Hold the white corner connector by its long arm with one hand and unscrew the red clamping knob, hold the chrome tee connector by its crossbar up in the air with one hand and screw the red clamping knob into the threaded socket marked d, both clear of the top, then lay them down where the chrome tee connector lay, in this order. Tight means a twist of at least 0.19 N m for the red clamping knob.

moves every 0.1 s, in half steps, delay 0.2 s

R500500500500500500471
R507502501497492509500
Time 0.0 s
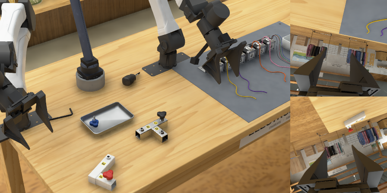C537 R432718488570548447567484573075 L567721568549554432579507561075

R520506502495482520500
R535506503490468534500
R547508503486458547500
R552510502483450553500
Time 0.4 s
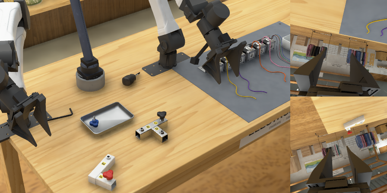C537 R435719488569553452561492579046 L567721568549554432579507561075

R554514504484448556500
R555518505484448559500
R554512507484448559500
R554510507482448557500
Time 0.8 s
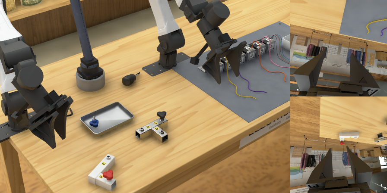C537 R445722489560573468529518594046 L567721568549554432579507561075

R553510505482446557500
R554512504484446559500
R554512504484446559500
R555512502484448559500
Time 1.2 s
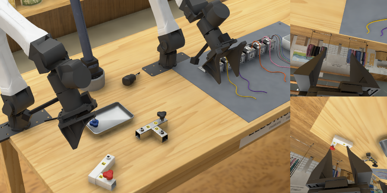C537 R455724490537590476484532593046 L567721568549554432579507561075

R552512500484448559500
R551512498485446557500
R548510498485446557500
R542508498485454551500
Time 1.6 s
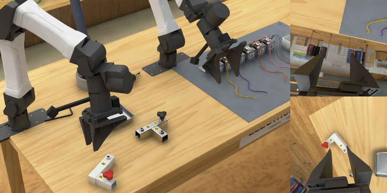C537 R466726489508596474440525576046 L567721568549554432579507561075

R535506500489462541500
R524504501493474529500
R513502501
hold
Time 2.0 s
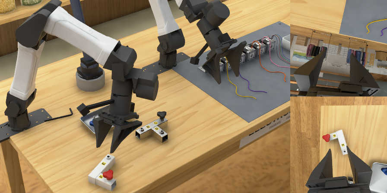C537 R474727489485593465415506553046 L567721568548554432579507561075

R503500500
hold
R496512499502496504500
R484532496506492511500
R476554494509490514500
R477568490509492511500
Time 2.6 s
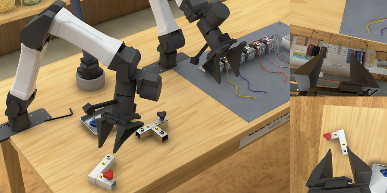C537 R474728489484592464413504550046 L567721568548554431579507561075

R483566486
R488556486
R492542488
R495532490
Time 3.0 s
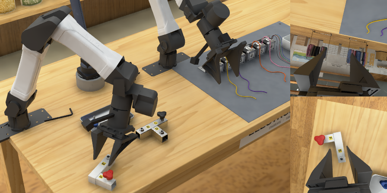C537 R470739487479592468411496545046 L567721568549554432579507561075

R497522494500500503500
R496514499
hold
hold
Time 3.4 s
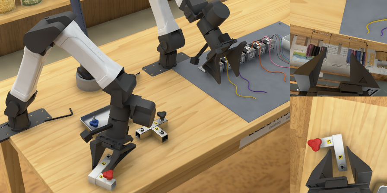C537 R470746485479592468411496545046 L567721568549554432579507561075

R499502499500500500460
R499502499500500500460
R499502499500500500460
hold
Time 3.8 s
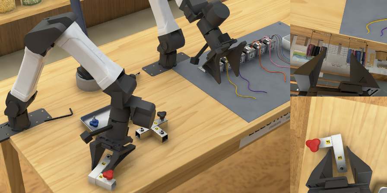C537 R469746485479592468411495545040 L567721568549554432579507561075

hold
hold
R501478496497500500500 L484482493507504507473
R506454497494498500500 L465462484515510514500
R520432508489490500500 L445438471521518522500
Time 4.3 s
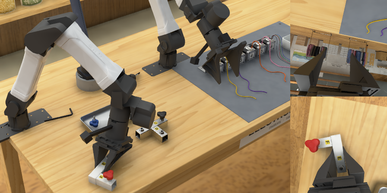C537 R469746485478592468411495545025 L567721568548555432579507561075

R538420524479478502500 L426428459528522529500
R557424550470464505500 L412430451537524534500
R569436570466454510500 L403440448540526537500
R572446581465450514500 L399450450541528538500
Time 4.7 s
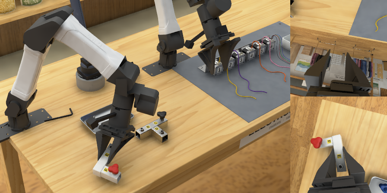C537 R473736489479589459407494536027 L555709561529572437584511552048

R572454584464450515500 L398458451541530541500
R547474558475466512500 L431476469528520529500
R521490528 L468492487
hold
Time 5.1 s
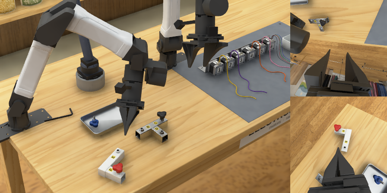C537 R488726505490575435401491506000 L536699551498590456589521540048

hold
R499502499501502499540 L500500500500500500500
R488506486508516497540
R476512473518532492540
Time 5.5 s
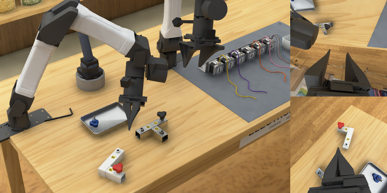C537 R489725506491574433401490503000 L535699551495591460589522539048

R463520457528552488522
R456524453533564485500
R460522458532560486500
R471516467526546489500
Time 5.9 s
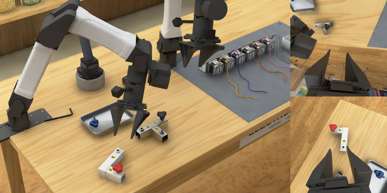C537 R483728500480583448404494527046 L534699551495591460589522539048

R482510481517526494500
hold
hold
hold
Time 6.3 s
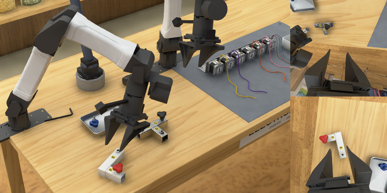C537 R478731495475591468414494551046 L534699551495591460589522539048

R499516499501498499500
R494530497501494499500
R490544493503492500500
R488548489504492498500
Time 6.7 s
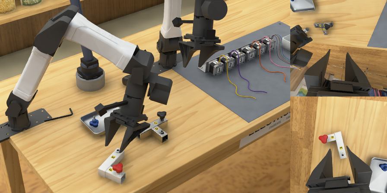C537 R478733494476592468414495550046 L534699551495591460589522539048

R490546488
R491542489
R495532490500500500500
R494528492
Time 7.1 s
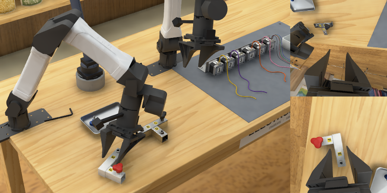C537 R476742493477592468412494547046 L534699551495591460589522539048

hold
R496510499
hold
hold
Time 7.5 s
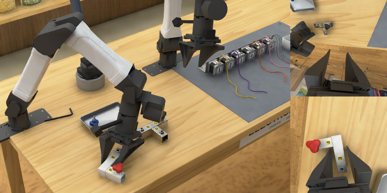C537 R475746491478592468412495547046 L534699551495591460589522539048

R497504497500498503460
R499504499500498503460
R497504500500500500460
R499504499500502500475
hold
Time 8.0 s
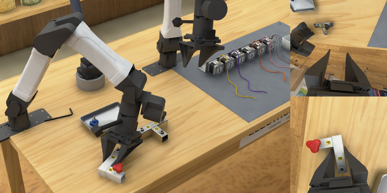C537 R475746492477592468411494546025 L534699551495591460589522539048

hold
R499504499
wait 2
R500480500497500500500
R503454503494496500500
R519432515489484503500
R541420533480468506500 L499500499
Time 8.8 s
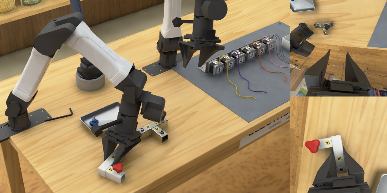C537 R475745492477592468411493546025 L534699551495591460589522539048

R563424556472452509500 L487496493504504504500
R576430574465442514500 L477492487509506508500
R578436581461438516500 L470492480512508511500
R577438582460436517500 L471494481512508511500
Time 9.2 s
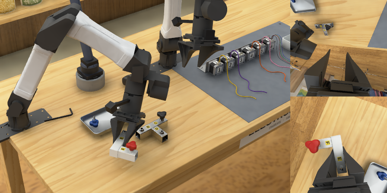C537 R484733501481586453403491524025 L533698550493592461590523538048

R577438585457436517500 L481496488509506508500
R581436586455436516500 L491498495
R578434589452438513500
R577430591452440510500
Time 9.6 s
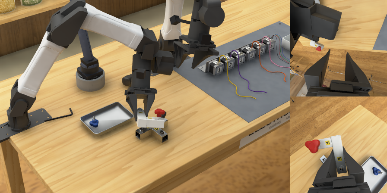C537 R499723518497570428403480484025 L529697547486594468590525536048

R566436575459450506500
R553444558468462503500
R531458531479478499500
R516470512
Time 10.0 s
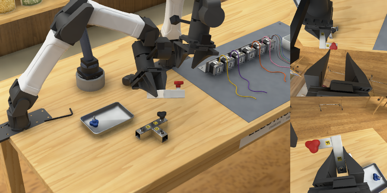C537 R513714534522551416417464457025 L529697547486594468590525536048

R507478501493498496500
hold
hold
L496510499503498503500
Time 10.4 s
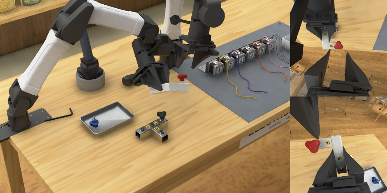C537 R515712537526547416421460454025 L529697547486594468590525536048

L493520496506494503500
L491530495510492504500
L491536495510492504500
L493534496506494503500
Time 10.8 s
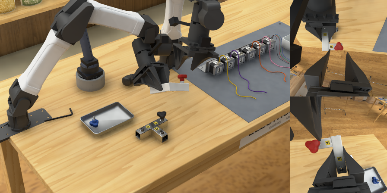C537 R515712537526547416421460454025 L528699547486594470589526539048

L494526497
L494520497
L496514499
L497508500
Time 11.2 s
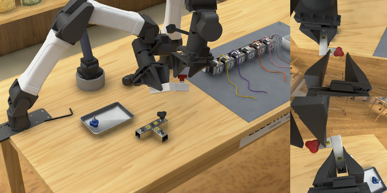C537 R515712537526547416421460454025 L527705546485595473587526543048

hold
hold
hold
L497500500496478519472
L496500499496454540500
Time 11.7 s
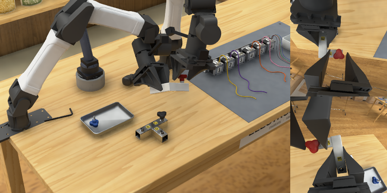C537 R515712537526547416421460454025 L526707546485595473587526543048

L496500499494430562500
L491496495490414578500
L493494493489402588500
L496492493489404588500
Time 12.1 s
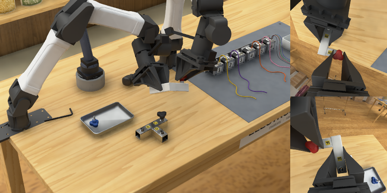C537 R515712537525547415422459454025 L526707546472589465565544561028

L500494494490408584500
L501496496490418575500
L503498497491436557500
L501500499493458537512
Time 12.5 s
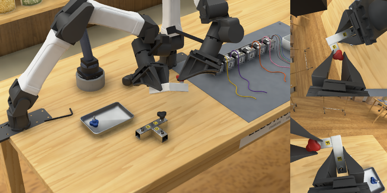C537 R515712537525547415422458454025 L526706545459565435482564575028

L500500497495480517500
L499502499497494503500
hold
L499500501
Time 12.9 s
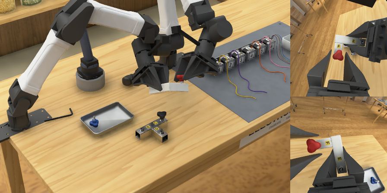C537 R515712537525547415422458454025 L526706544466550421441554560040

hold
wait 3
L499498504502522480500
L496498507504544460500
L496496504506568438500
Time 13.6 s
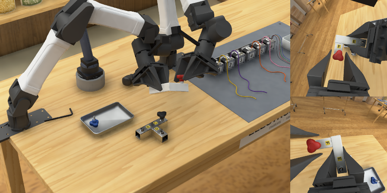C537 R515712537525547415422459454025 L526706544466551421442555560040

L497502506509584426500
L500506506513594419500
L499508507514596417500
L499506507513592419500
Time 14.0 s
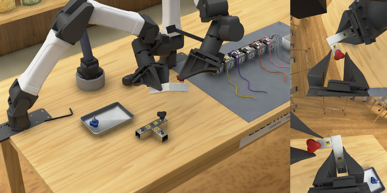C537 R515712537525547415422459454025 L526706545459571442505565576040

L502506507512584426500
L503504503509566443500
L504502501506540464485
L500500500501500499500
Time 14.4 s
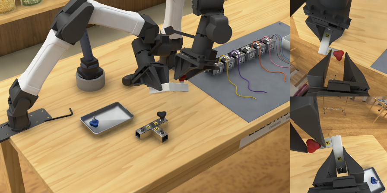C537 R515712537525547415422459454025 L526707546477592469576537554040

L499498501497464530500
L496498499492434558500
L494498497491416574500
L494496497490408584500
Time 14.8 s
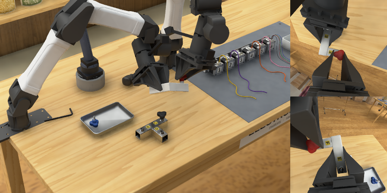C537 R515712537525547415422459454025 L526707546475591466570541558027

L496496499490408587500
L499498499490410584500
L500498500491418577500
L500500500492438558500
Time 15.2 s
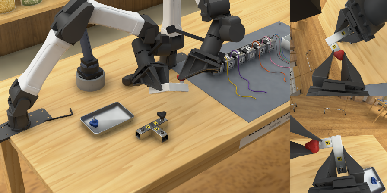C537 R515712537525547415422459454025 L526705545460567438492565576027

L499500501494462538513
L494502503500500503500
L493504504505536469500
L493502502506568440500
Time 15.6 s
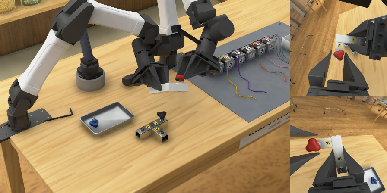C537 R515712537525547415422458454025 L527705545466551421444556561040

L494502503509588426500
L496504504511594418500
L497506509513596416500
L499506507514590420500
